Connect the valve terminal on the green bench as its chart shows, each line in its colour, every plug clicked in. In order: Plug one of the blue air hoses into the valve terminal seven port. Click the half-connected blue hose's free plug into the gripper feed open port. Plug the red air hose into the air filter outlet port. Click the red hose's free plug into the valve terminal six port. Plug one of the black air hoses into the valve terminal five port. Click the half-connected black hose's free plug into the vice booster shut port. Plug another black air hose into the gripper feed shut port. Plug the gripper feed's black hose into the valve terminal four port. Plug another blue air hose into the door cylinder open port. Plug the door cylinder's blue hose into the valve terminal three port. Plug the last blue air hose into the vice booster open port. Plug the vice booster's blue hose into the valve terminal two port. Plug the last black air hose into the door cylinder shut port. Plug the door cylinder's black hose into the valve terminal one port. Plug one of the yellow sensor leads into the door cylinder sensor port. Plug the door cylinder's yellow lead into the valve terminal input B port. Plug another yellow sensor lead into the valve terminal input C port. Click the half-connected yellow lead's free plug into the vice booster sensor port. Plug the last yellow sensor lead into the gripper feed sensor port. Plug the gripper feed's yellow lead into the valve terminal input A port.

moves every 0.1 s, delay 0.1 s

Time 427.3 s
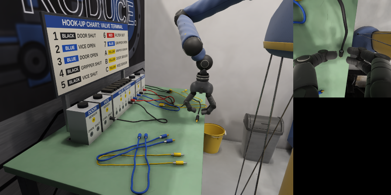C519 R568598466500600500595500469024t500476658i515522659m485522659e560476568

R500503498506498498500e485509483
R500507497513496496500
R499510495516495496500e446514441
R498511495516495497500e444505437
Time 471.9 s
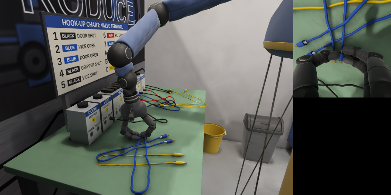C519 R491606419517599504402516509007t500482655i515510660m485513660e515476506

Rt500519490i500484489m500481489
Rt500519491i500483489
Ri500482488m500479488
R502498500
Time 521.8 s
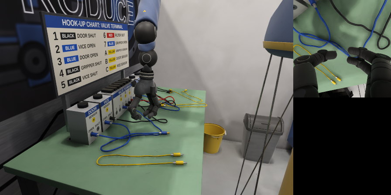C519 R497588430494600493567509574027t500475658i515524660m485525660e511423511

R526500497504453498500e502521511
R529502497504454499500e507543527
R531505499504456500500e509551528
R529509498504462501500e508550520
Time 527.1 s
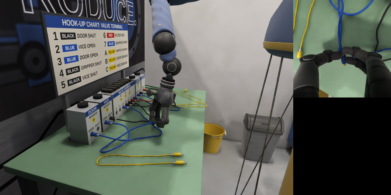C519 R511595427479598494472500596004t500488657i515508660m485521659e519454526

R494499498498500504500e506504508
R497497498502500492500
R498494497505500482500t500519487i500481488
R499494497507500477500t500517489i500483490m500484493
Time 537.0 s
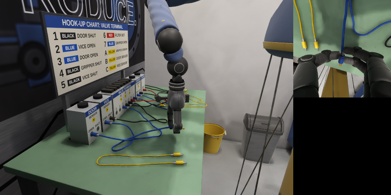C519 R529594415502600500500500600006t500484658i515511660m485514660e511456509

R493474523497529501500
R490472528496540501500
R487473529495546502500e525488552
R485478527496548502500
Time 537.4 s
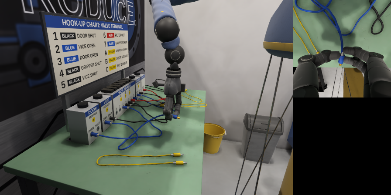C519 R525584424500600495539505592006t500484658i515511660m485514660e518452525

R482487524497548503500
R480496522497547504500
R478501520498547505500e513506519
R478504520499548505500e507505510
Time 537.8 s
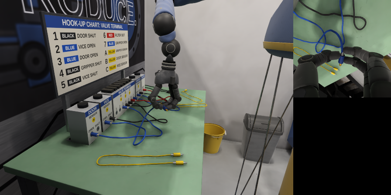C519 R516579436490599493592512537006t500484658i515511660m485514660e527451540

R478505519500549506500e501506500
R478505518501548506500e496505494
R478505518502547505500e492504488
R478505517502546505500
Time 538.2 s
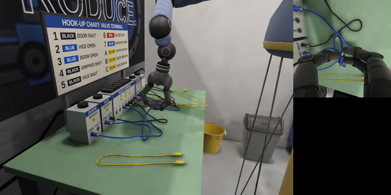C519 R506582445481598503593519469006t500484658i515511660m485514660e528453541

R477505517503546505500
R477505518504546504500e482492471
R476506519505546503500e474471460
R472505521506547502500e473464456
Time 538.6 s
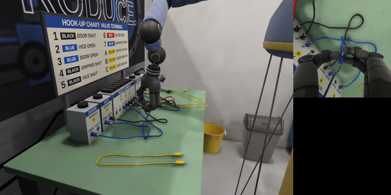C519 R496585453484597520552525418006t500484658i515511660m485514660e523454533

R470506523505546501500e482479467
R469507525505544500500e487489473
R473511525504534500500e492502481
R478516522503522500500e497510491
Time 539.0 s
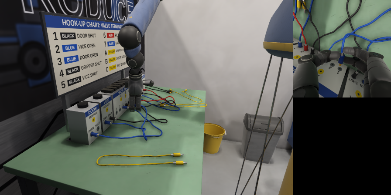C519 R485588463499595532498532405006t500484658i515511660m485514660e514443519

R485523519501511500500
R487527517
R488520512
R488512508
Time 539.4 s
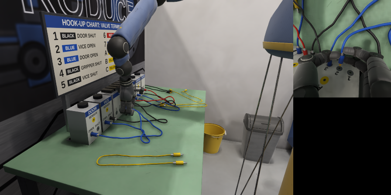C519 R477599472506594533478534408006t500484658i515511659m485514660e513449516

R491503503
Rt500519488i500484491m500483491
Rt500516491i500487493m500486493
hold
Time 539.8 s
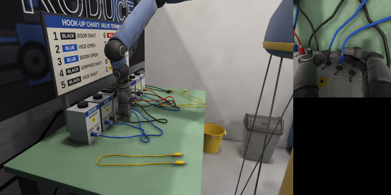C519 R473601474506594533478534408006t500484658i515511659m485514660e513451516

Rt500516491
hold
hold
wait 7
R499496500
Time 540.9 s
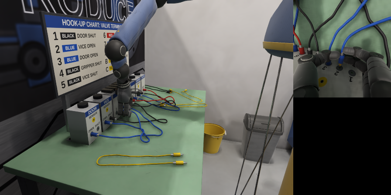C519 R473601474506594533478534408006t500483659i515511659m485514660e514451516

R498495500501499500500
R497496500
R498499500
R498500501
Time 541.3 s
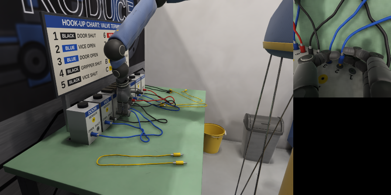C519 R472600474505594534479534408006t500483659i515511659m485514660e513450515

R498500501
R498499501
R497498500
R497498500
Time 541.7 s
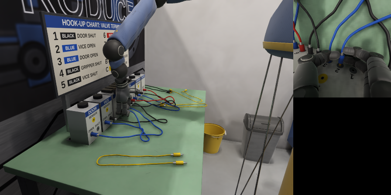C519 R471600475506594534479534408006t500484658i515511660m485514660e513451515

R496498501500500500500t500517490i500486493
Rt500519488i500484491m500484491
Rt500521486i500483490m500482490
Rt500522485i500482489m500481489
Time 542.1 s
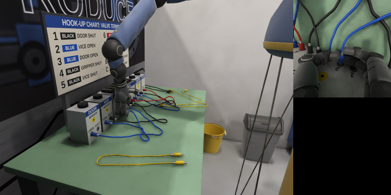C519 R470600475506594534479534408006t500484659i515511660m485514660e513451515

hold
R499498500
R497498501
R494499502
R492499502
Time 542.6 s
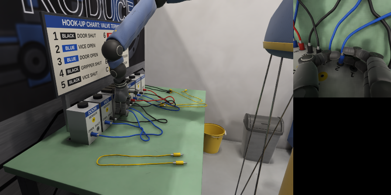C519 R470600475506594534479534408006t500484658i515511659m485514660e513451515

R490498503
R490498503
R492499502
hold
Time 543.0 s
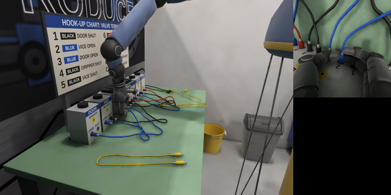C519 R468600476506594534480534408006t500484658i515511659m485514660e513451514

hold
R496498501
R500498500
Re499499498
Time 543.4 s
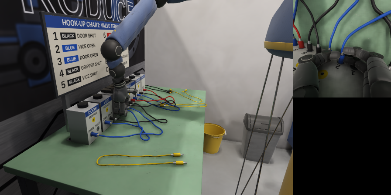C519 R468600476505594534480534408006t500484658i515511659m485514660e513451514

hold
hold
hold
Rt500519488i500485492m500484491
Rt500508494i500496496m500494495
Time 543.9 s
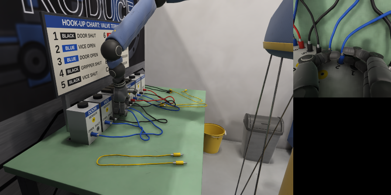C519 R468600476505594534480534408006t500484658i515511659m485514660e513451514

Rt500495499i500509500m500506499
Rt500491500i500513500m500510500
R500498499t500490501i500513501m500511501
Rm500507501
Rt500497501i500503500
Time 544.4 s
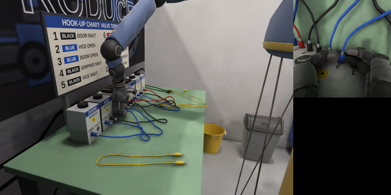C519 R468600476505594534479534408019t500478658i515520659m485520659e513451514

Rm500500501
Ri500499500m500499500
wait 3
R502493497
R503483493
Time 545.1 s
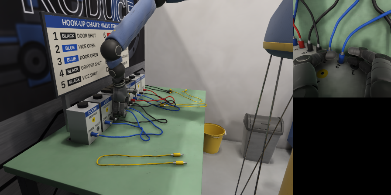C519 R468600476505594534479534408028t500474659i515524660m485524660e513450514

R509471494499497500500
R520462501498492500500t500501500e507473522
R529463519498487500500
R535472538497481499500
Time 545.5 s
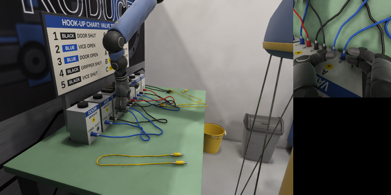C519 R470592474504594533482533407028t500474659i515524660m485524660e514443520

R538484551496477499500
R537492553496475499500e544485567
R534496550496474498500
R533497546496473498500
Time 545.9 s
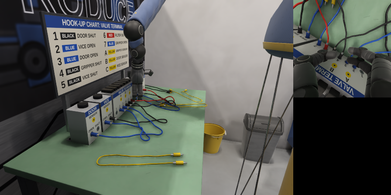C519 R486582494494596527515528405027t500474659i515524660m485524660e530433546

R532499545496473498500
R533498546496472497500e562497557
R533498548496471496500e566497553
R533498548496471496500e569500549
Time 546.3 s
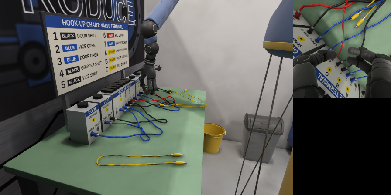C519 R500582513488598518552521417027t500474659i515524660m485524660e554430571

R534499548497470496500e571503544
R533499548497469496500e571504538
R535499551498469495500
R536498552498469495500
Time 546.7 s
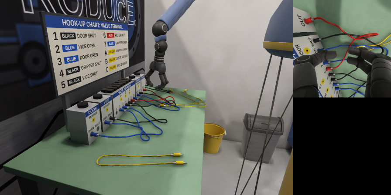C519 R514582533488599507584514447027t500474659i515524660m485524660e584430589

R537499553499469494500
R537501553500470494500
R536503553501473495500
R536508552501476496500
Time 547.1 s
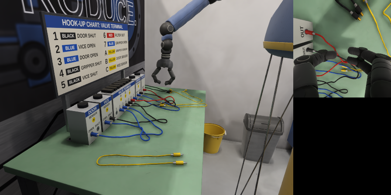C519 R529582555494600500599506489027t500474659i515524660m485524660e613435599

R534515548501479496500
R526523536501484496500
R515527522501490498500
R507525510
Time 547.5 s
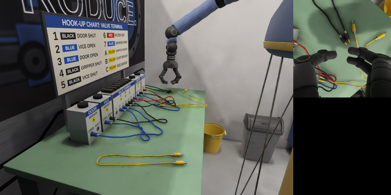C519 R542589575499600499598501519027t500474659i515524660m485524660e628440601

R504519503e488502497
R502508500e493502498
Re497503499
R501498499
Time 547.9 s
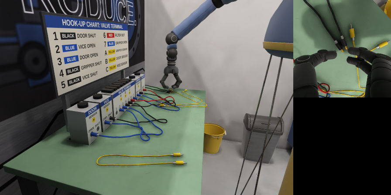C519 R544598578500600499597500523027t500474659i515524660m485524660e625441601

hold
R501499497
R502503494499500499500
R503508490497501499500e492503498
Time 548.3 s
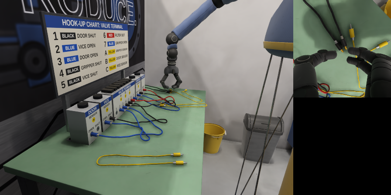C519 R544598578500600499597500523027t500474659i515524660m485524660e625441601

R504511487496501499500e492505498
R505512487496501499500e493507497
R503512491497501500500e491506498
R501515494e488508497
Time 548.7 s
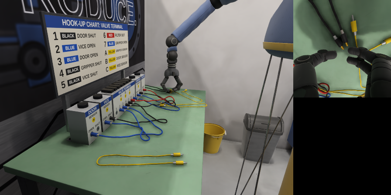C519 R545602573501600495598500522027t500474659i515524660m485524660e622442600

R495511495499500500500
R489505496500498500500
R484501494500495501500
R483499494500492501500
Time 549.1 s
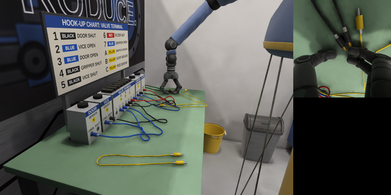C519 R543608571502600493598500522027t500474659i515524660m485524660e616444599

R483498494500491500500
R484498494500491500500i500500501
R486498494500493500500
R488498495500496500500
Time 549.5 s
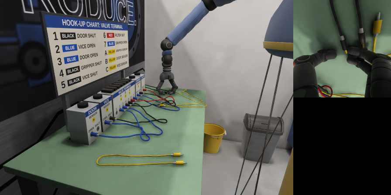C519 R536608569502600493595500532027t500475659i515524660m485524660e609446597

R493498496500498500500
hold
R501499499
hold
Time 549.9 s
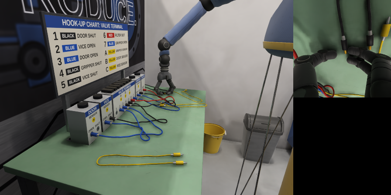C519 R532608568503600493593500538027t500475659i515524660m485524660e606446597

R500499500500499500500
R498499505500493500500
R495499510500487500500
R493499513500485500500
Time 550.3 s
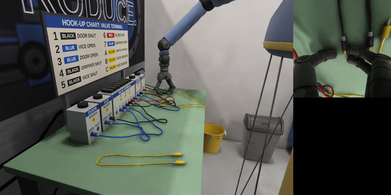C519 R532608569503600493591500541027t500475659i515524660m485524660e606446596

R492498512500484500500
R493498512500485500500e495505498
R495499510501487500500e495505498
R498500506501492500500
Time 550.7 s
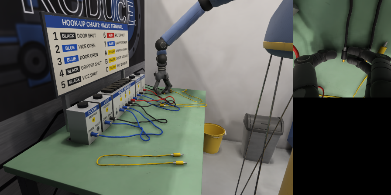C519 R528608574504600494581500559027t500475659i515524660m485524660e603447596

R500501501
R501501499
Ri500501501
hold
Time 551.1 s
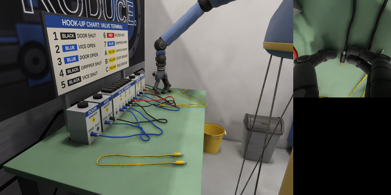C519 R527608576505600495575500566026t500475659i515523659m485524660e602447596

hold
Rt500505500i500496501m500495500
R502500498
Rm500495500
Rt500503500i500496501m500495500
Ri500496501m500495500
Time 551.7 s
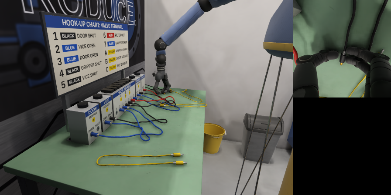C519 R527608576505600495575500566019t500479658i515520659m485520660e603447596

Rt500503500i500496501m500495500
Rt500503500i500496501m500495500
Rt500504500i500496501m500495500
Rt500498500i500496501m500500499
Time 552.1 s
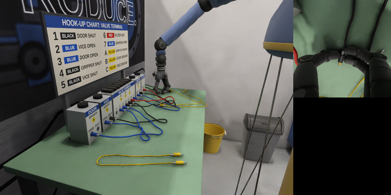C519 R527608576505600495575500566011t500482659i515516660m485515661e603447596

Ri500495500m500501499
Ri500495500
Ri500495500
Rt500505499i500498500m500497499
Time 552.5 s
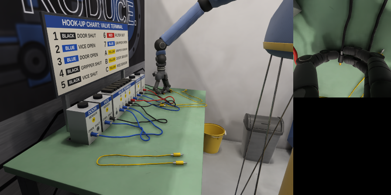C519 R527608576505600495575500566011t500480658i515512659m485515660e603447596

Rt500513494i500492496m500490495
Rt500521488i500486491m500484491
Rt500522486i500483490m500482490
R501496498
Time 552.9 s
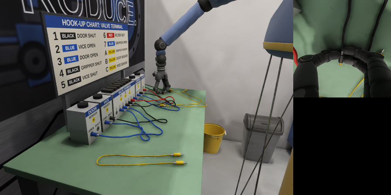C519 R527608576505600495575500566006t500484657i515511659m485514659e603447596

R502489498
R502479499t500520487m500482490
R501470499
R500467498
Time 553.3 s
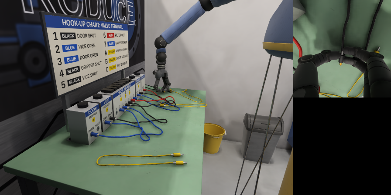C519 R528604576505600495575500566006t500484658i515511659m485514659e605446596

R501471498
R501482499
hold
hold
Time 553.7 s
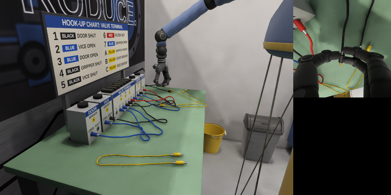C519 R528593576504600495575500566006t500484658i515511659m485514659e611443598

hold
hold
hold
hold
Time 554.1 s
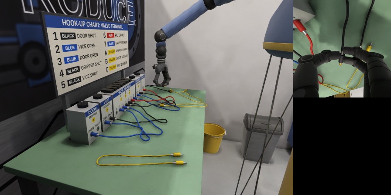C519 R527594576505600495575500566006t500484658i515511659m485514659e611443598

hold
hold
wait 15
Rt500518489i500484492m500483492
Rt500515491i500487493m500486493
